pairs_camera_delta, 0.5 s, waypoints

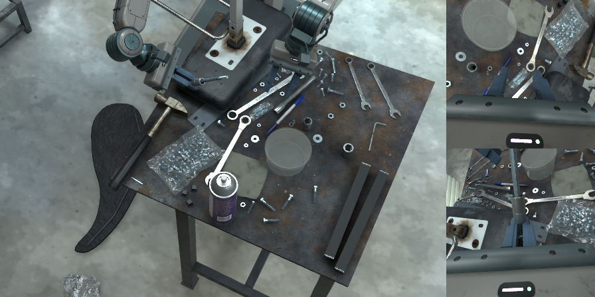R -75 -163 1796, 76 39 52, -32 92 -23, 6. L 138 -148 1797, -33 76 57, -94 -30 -15, 43. Camera 1671, 2 -46 -89

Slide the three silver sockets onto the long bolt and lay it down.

R: position x=+0 y=+1 z=+0 rotation rx=-0.2 ry=+0.1 rz=+0.1 grip=-6 | L: position x=+84 y=+62 z=+55 rotation rx=-7.0 ry=+8.7 rz=-12.0 grip=+3
